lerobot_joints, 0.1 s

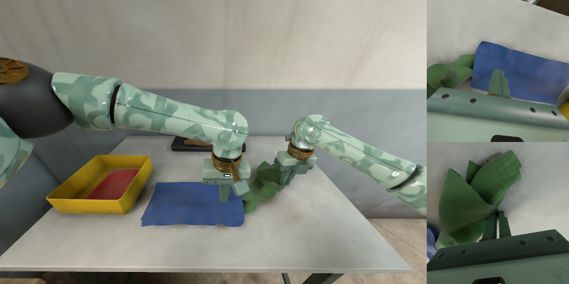R joints 89 43 -66 88 123 -123 -103, 588 -258 854, 0 7 -100, 14 -99 -7, 7. L joints 132 3 -113 91 142 -84 102, 487 -30 900, 0 1 -100, 0 100 1, 0. Torso joints 188. Base. Head 0 32. Camera 226 0 1242, 85 0 -52, 0 -100 0
{"right_j1.pos": 89.4, "right_j2.pos": 43.4, "right_j3.pos": -65.8, "right_j4.pos": 88.5, "right_j5.pos": 123.2, "right_j6.pos": -123.4, "right_j7.pos": -103.4, "right_grip.pos": 6, "left_j1.pos": 132.0, "left_j2.pos": 3.3, "left_j3.pos": -113.0, "left_j4.pos": 91.2, "left_j5.pos": 141.7, "left_j6.pos": -83.8, "left_j7.pos": 102.0, "left_grip.pos": 0, "t1.pos": 188.0, "forward.pos": 0.0, "left.pos": 0.0, "turn_left.pos": 0.0, "pan.pos": 0.0, "tilt.pos": 31.6}

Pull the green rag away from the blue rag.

{"right_j1.pos": 89.1, "right_j2.pos": 43.2, "right_j3.pos": -65.9, "right_j4.pos": 88.5, "right_j5.pos": 122.9, "right_j6.pos": -123.1, "right_j7.pos": -103.3, "right_grip.pos": 4, "left_j1.pos": 132.0, "left_j2.pos": 3.2, "left_j3.pos": -113.0, "left_j4.pos": 91.1, "left_j5.pos": 141.7, "left_j6.pos": -83.9, "left_j7.pos": 102.0, "left_grip.pos": 0, "t1.pos": 187.9, "forward.pos": 0.2, "left.pos": 0.0, "turn_left.pos": 0.0, "pan.pos": -0.1, "tilt.pos": 31.6}
